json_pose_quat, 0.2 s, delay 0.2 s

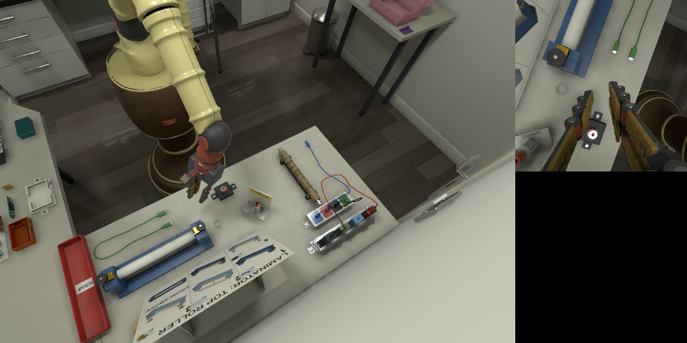R 676 29 967, 4 -32 -95, -84 -52 14, 25. Base. Camera 1048 52 1757, -43 21 -88, 37 93 4
{"arm": {"position": [0.676, 0.029, 0.967], "rotation": [0.131, 0.867, -0.471, 0.094], "gripper": 0.025}, "base": [0.000, 0.000, 0.000]}

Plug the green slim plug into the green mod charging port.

{"arm": {"position": [0.682, -0.042, 0.952], "rotation": [0.051, 0.824, -0.564, 0.011]}}
